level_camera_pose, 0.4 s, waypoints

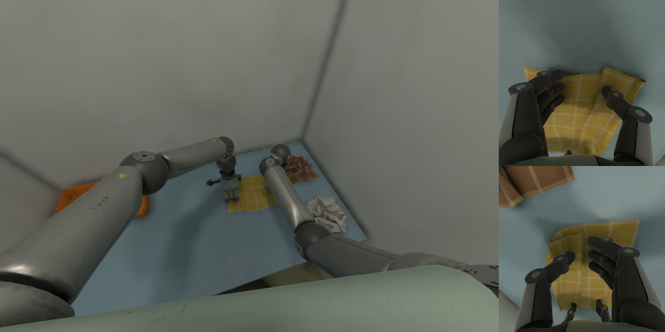R 113 750 474, -3 100 4, 17 4 -98, 19, tips 0 -19 145, 23 17 147, 0 17 147, -23 18 147. L -87 771 441, 1 100 -1, -17 1 99, 58, tips 0 40 145, 23 -35 146, 0 -35 147, -23 -36 147. Base. Head -7 52. Camera 1590, 0 79 62, 100 0 0
R528687369497600504517504402019t500500500i500500500m500500500r500500500 L478693360501600499483501599058t500500500i500500500m500500500r500500500 B500500500 E500500

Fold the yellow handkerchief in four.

R528692369498600503517503402018i500500499m500500499 L478693360501600497483504599055t500498500 B500501500 E501500
